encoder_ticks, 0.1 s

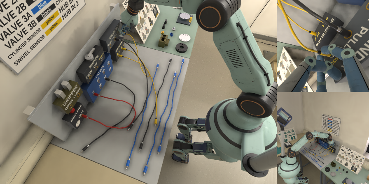R joints 24 35 63 15 54 -30, 638 -241 203, 37 -1 -93, 93 1 37, 17, tips 0 28 101, 11 -2 142, -11 0 142. Torso joints 216. Base. Camera 312 435 787, 17 -49 -86, -94 -34 1
2318,2446,2762,2217,2658,1709,17,0,28,101,11,-2,142,-11,0,142,216,0,0,2048

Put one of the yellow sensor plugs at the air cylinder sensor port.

2325,2420,2818,2251,2605,1677,15,0,28,101,-9,0,131,9,0,131,216,0,0,2048
